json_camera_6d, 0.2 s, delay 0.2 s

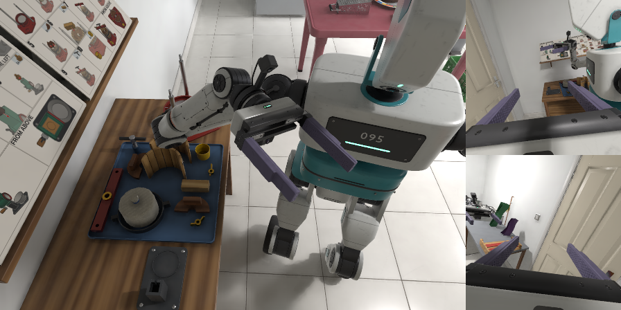R 140 33 482, 55 68 -48, -81 29 -51, 128. L 532 124 529, -100 8 6, -3 -75 66, 128. Base. Camera 918, -2 -63 -78
{"right": {"position": [0.140, 0.033, 0.482], "rotation": [0.210, -0.672, -0.710, -0.807, 0.291, -0.515], "gripper": 0.128}, "left": {"position": [0.532, 0.124, 0.529], "rotation": [-0.096, -0.651, -0.753, -0.026, -0.754, 0.656], "gripper": 0.128}, "base": [0.000, 0.000, 0.000]}

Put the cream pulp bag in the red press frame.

{"right": {"position": [0.140, 0.033, 0.482], "rotation": [0.211, -0.672, -0.710, -0.806, 0.291, -0.515], "gripper": 0.128}, "left": {"position": [0.532, 0.124, 0.528], "rotation": [-0.096, -0.651, -0.753, -0.027, -0.754, 0.656], "gripper": 0.128}, "base": [0.016, -0.002, -0.215]}
